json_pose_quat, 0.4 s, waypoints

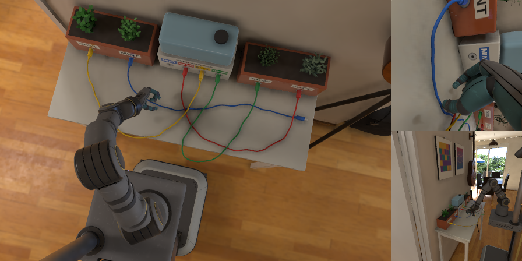R 430 67 44, -3 -55 -84, 100 -5 0, 16, tips 13 20 104, 13 59 105, 5 36 62. Base. Camera 209 -103 1138, 14 1 -99, 21 -98 2
{"arm": {"position": [0.430, 0.067, 0.044], "rotation": [0.197, 0.695, 0.659, -0.208], "gripper": 0.016, "thumb": [0.013, 0.020, 0.104], "index": [0.013, 0.059, 0.105], "middle": [0.005, 0.036, 0.062]}, "base": [0.000, 0.000, 0.000]}

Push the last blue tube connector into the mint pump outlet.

{"arm": {"position": [0.430, 0.051, 0.021], "rotation": [0.187, 0.726, 0.625, -0.218], "gripper": 0.008, "thumb": [0.013, 0.025, 0.105], "index": [0.013, 0.054, 0.105], "middle": [0.005, 0.037, 0.062]}}
